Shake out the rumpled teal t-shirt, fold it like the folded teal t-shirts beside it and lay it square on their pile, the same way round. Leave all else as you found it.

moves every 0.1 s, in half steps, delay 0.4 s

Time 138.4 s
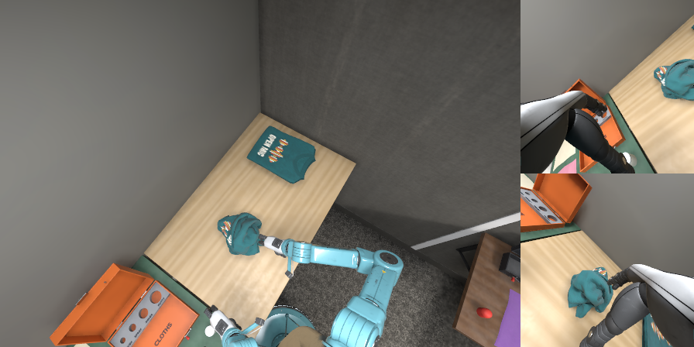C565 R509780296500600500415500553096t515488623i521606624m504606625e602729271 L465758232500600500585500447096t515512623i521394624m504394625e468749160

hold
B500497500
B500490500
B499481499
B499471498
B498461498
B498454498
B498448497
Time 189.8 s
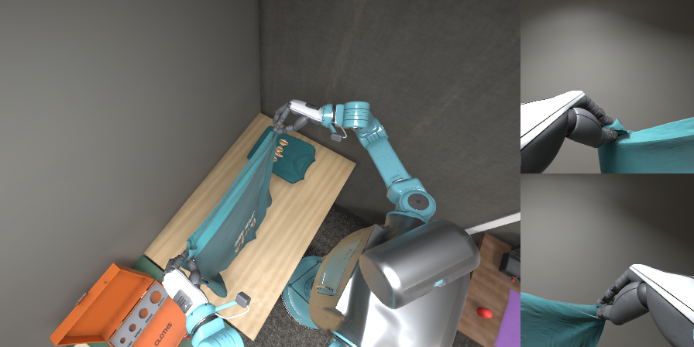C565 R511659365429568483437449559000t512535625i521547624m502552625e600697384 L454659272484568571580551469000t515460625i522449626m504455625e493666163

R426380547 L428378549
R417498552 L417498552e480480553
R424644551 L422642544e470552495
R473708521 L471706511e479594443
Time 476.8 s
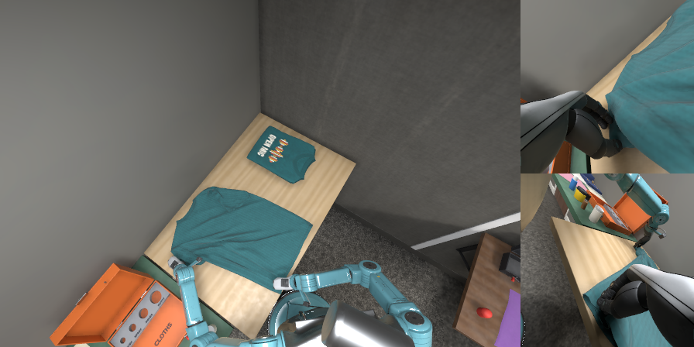C565 R520839261500600500400500508000t514547623i522550625m504546625e615801271 L395840286500600500587500450027t515474625i521432626m504433625e443790205

Lt500495500i500506500m500505500
Lt500495500i500506500m500505500
Lt500494499i500507499m500505500
Lt500494499i500507499m500505500
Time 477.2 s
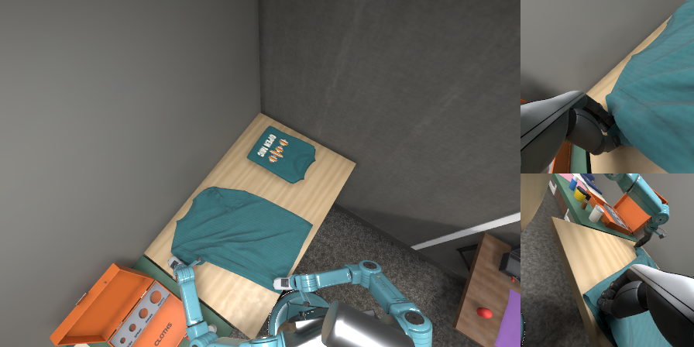C565 R520839261500600500400500508000t514547623i522550625m504546625e615801271 L395840286500600500587500450017t515469625i521437626m504438625e443790205

Lt500494500i500507500m500505500
Li500506500m500505500
Lt500494500i500507499m500505500
Lt500496499i500507498m500506500
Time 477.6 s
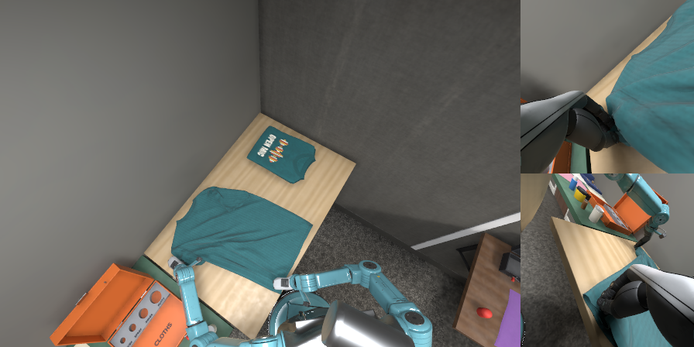C565 R520839261500600500400500508000t514547623i522550625m504546625e615801271 L395840286500600500587500450005t515464625i521444626m504444625e443790205

Lt501494498m500502499
Lt502477491i498516493m501507495
Lt504462482i496525488m501512493
Lt506455474i494530483m501514491
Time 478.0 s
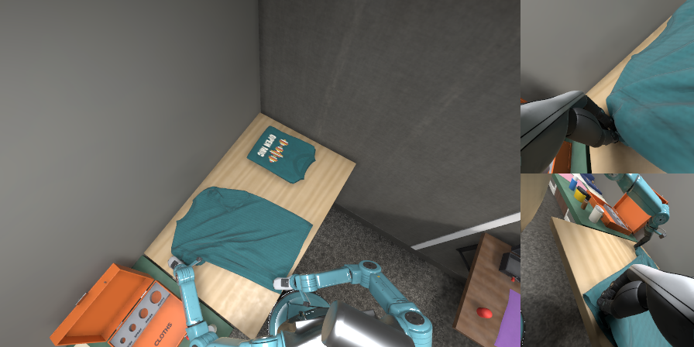C565 R520839261500600500400500508000t514547623i522550625m504546625e615801271 L395840286500600500587500450000t515463626i522447626m504448626e443790205

Lt508459476m502510494
Li494530483
Lm502511493
Lm503511494
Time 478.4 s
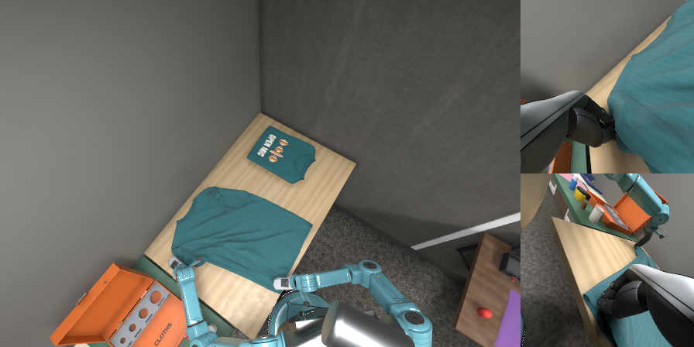C565 R520839261500600500400500508000t514547623i522550625m504546625e615801271 L395840286500600500587500450000t512457624i524449626m503453624e443790205

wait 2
R498498500500494500500 L498500500
R498496500500482500500 L498496498m502512493
R498494502500474500500 L496494498
R498494502500474500500 L496492498
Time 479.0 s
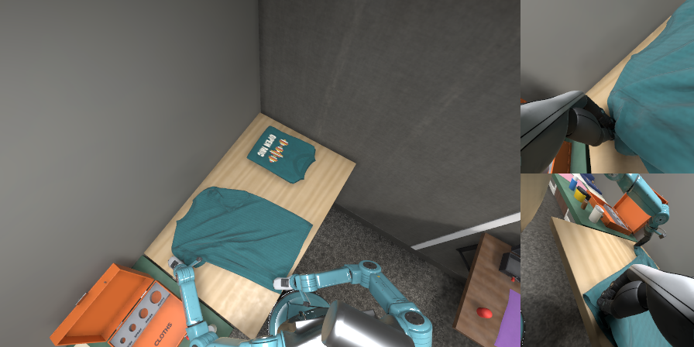C565 R520839261500600500400500508000t514547623i522550625m504546625e615801271 L395840286500600500587500450000t511456624i523449626m503452624e443790205

R498494502500474500500 L498492500
R498494500500472500500t501497501i499500500m500505501 L498492500
R498494502500472500500 L496490498
R498494502500474500500t501502500i499497499m500503500 L496490498
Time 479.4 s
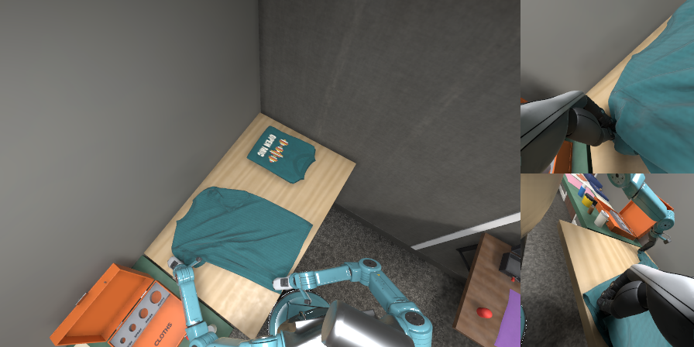C565 R519838261500600500400500497000t514547623i522550625m504546625e614799273 L395839285500600500587500450000t511456624i523449626m504452625e443790205

R496490496500472500500t502515494i499488495m500497498 L496490496
R494486490500468500500 L494488494
R493484486500466500500t501508496i500493497m500498499 L490486492
R493484484500466500500t501503498i500496498m501500500 L490486492
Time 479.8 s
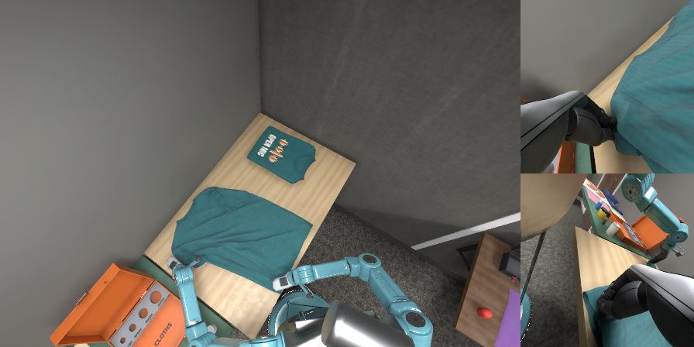C565 R519837261500600500403500477000t514544624i521552626m504548625e613795278 L394838285500600500587500450000t511456624i523449626m504452625e442789204

R495484486500466500500t500499500i500499500m500502501 L490486492
R493482486498466500500t500501499m500501500 L490486492
R494486490498476500500t500501499i499498499 L494488494
R498494496500490500500
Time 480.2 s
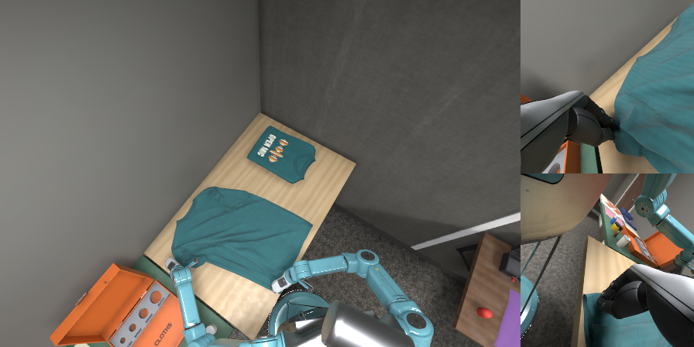C565 R518834259499600500411500455000t514545623i522551626m503549625e609791281 L393835284500600500587500450000t511456624i523449626m504452625e441787203

hold
hold
R496502498500492498500 L498500500
R492504496500484498500t500498500i500501500m500504501
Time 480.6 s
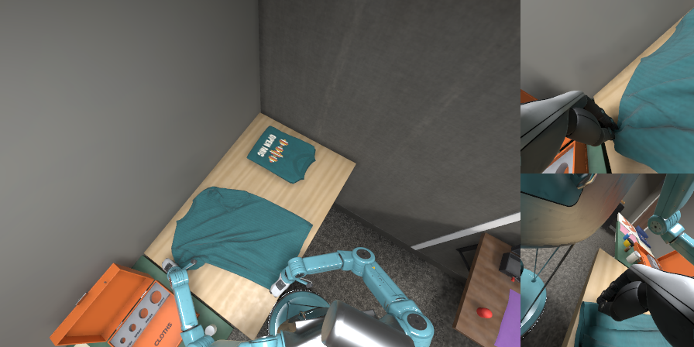C565 R516830256499600500424499436000t514543623i522552626m504549625e604787282 L391832282500600500587500450000t511456624i523449626m504452625e440786202

R490504496500480500500t500488501i501510501m499512501
R492504496500480500500t500479501i500516501m499520502
R492502496500480500500t500480501i500519500m500516500
R492504496500482500500i499512499m501511499
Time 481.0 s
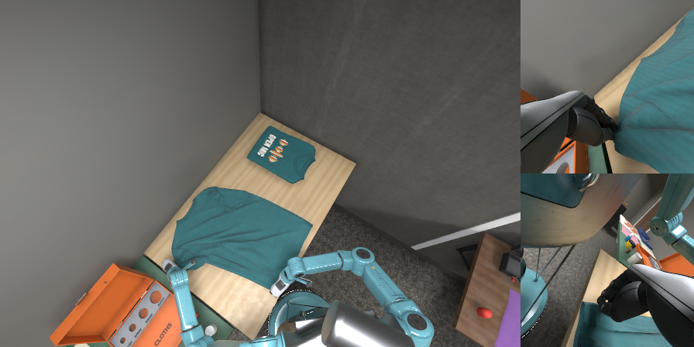C565 R516831256500600500425500434000t515544623i522552626m504549625e603787282 L391832282500600500587500450000t511456624i523449626m504452625e440786202

R494506496500488500500t500495500m501505499
R500508498
R502510500
R500510500
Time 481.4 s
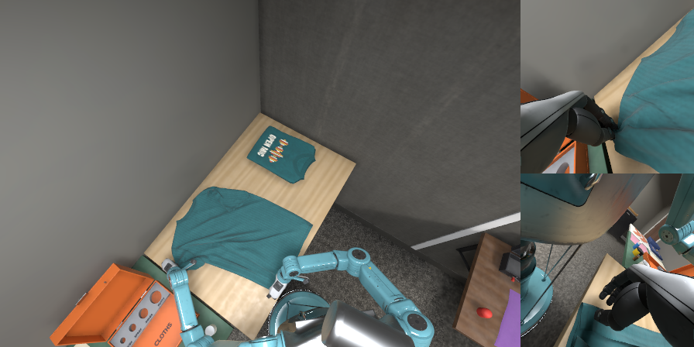C565 R514831255500600500436500423026t514526624i522567626m503567626e598786282 L391832282500600500587500450000t511456624i523449626m504452625e440786202

Rt501501500i499499500
hold
hold
R500508500
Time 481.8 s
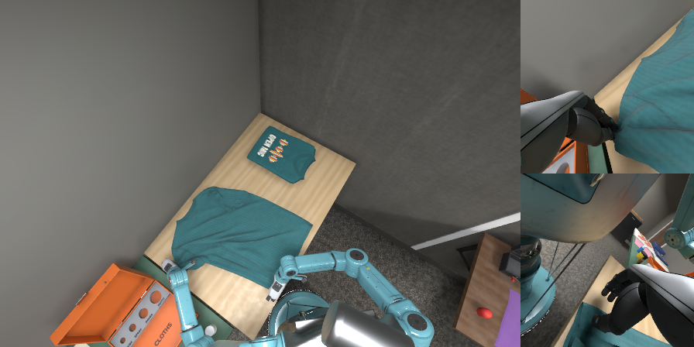C565 R514833255500600500440500420036t514521624i522572625m504572625e596786281 L391832282500600500587500450000t511456624i523449626m504452625e440786202

R500518500
R498522500
R498522500
R498522500
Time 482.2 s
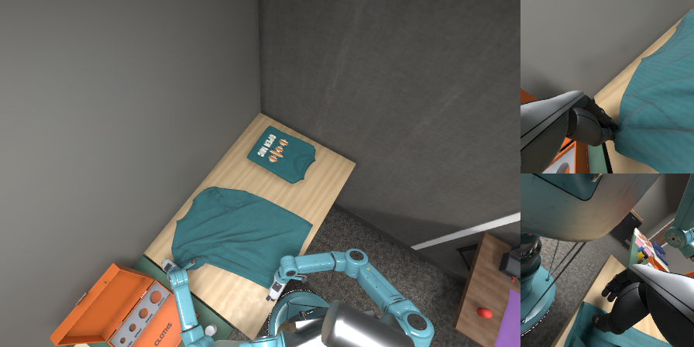C565 R514834255500600500440500420035t515522624i521572625m504572625e596786281 L391832282500600500587500450000t511456624i523449626m504452625e440786202

R500520500
R500512500
hold
hold
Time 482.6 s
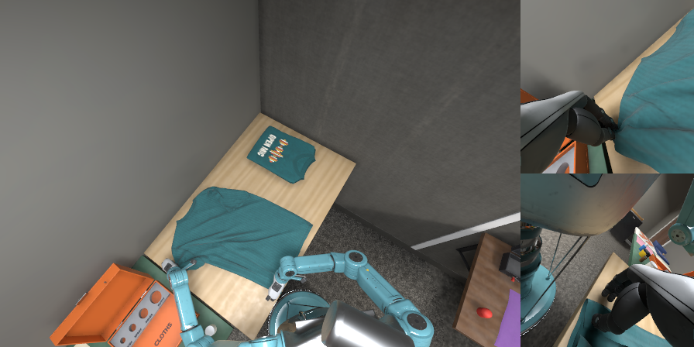C565 R513838255500600500440500420035t515522624i521571625m504572625e596788279 L391832282500600500587500450000t511456624i523449626m504452625e440786202

Rt500504500i500495500m500495500
hold
Ri500495500m500495500
Rt500504500i500495500m500495500
Rt500504500i500495500m500495500
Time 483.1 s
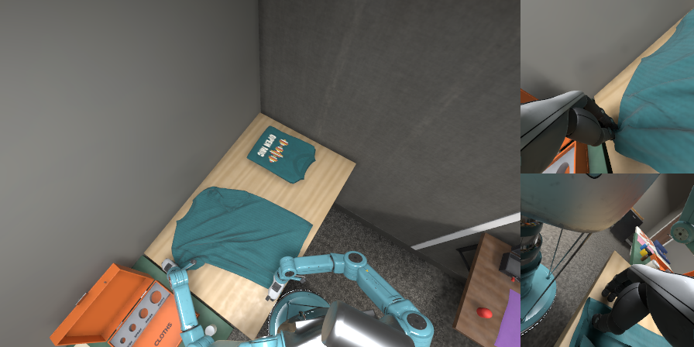C565 R513840255500600500440500420035t515522624i521571625m504572625e596788279 L391832282500600500587500450000t511456624i523449626m504452625e440786202

Rt500504500i500494500m500495500
Rt500505500i500494500m500495500
Rt500505500i500494500m500495500
Rt500505500i500494500m500495500
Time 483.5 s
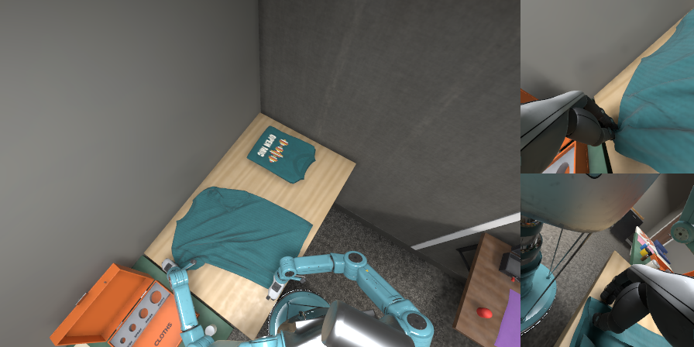C565 R513840255500600500440501420025t515524624i521564626m504564625e596788279 L391832282500600500587500450000t511456624i523449626m504452625e440786202

Rt500506500i500494500m500495500
Rt500506500i500494500m500495500
Rt500506500i500493499m500495500
Rt500507500i500493498m500495500
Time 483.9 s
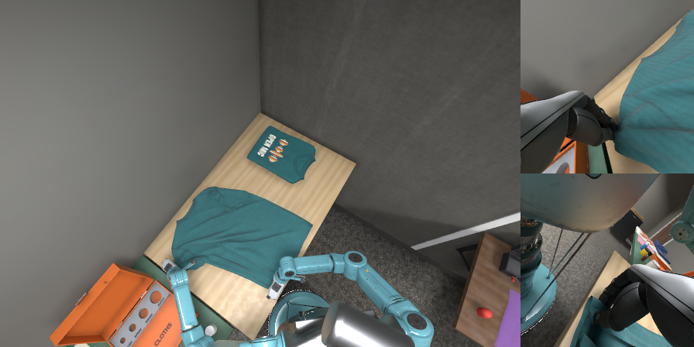C565 R513840255500600500440501420016t515527624i521557626m504559625e596788279 L391832282500600500587500450000t511456624i523449626m504452625e440786202

Rt500508500m500494500
Rt500508499m500494499
Rt501511497i500496499m500497499
Rt503527490i498485493m501493496
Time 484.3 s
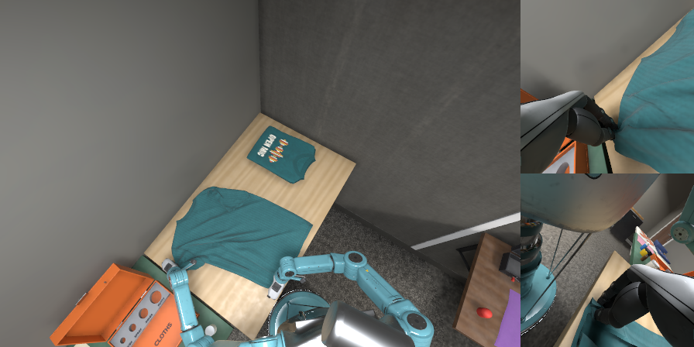C565 R513840255500600500440500420005t515531625i521550626m504553626e596788279 L391832282500600500587500450000t511456624i523449626m504452625e440786202

Rt505539480i496475486m501488493
Rt506543476i495473484m501487492
Rm501487492
hold
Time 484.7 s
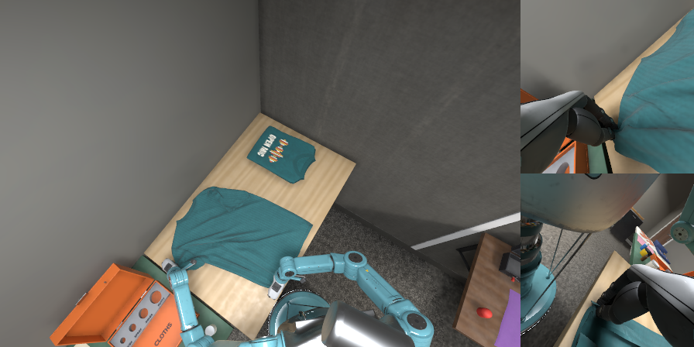C565 R513840255500600500440500420000t515536625i521548625m504548625e596788279 L391832282500600500587500450000t511456624i523449626m504452625e440786202

Ri495474484
hold
hold
R498498496
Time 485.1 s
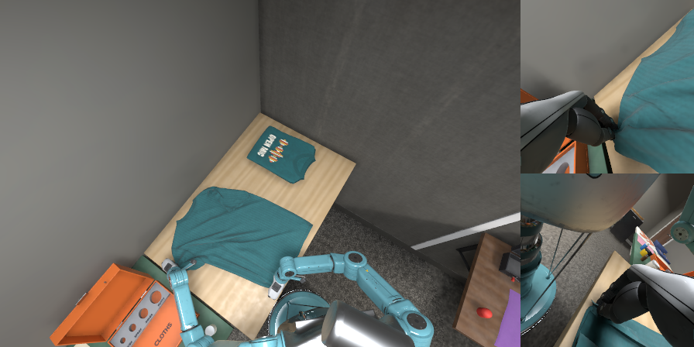C565 R513840255500600500440500420000t514538624i522547624m504547625e596788279 L391832282500600500587500450000t511456624i523449626m504452625e440786202

R496492490
R493486486
R493482486
R493480486
R493482486
R495488488e492490504
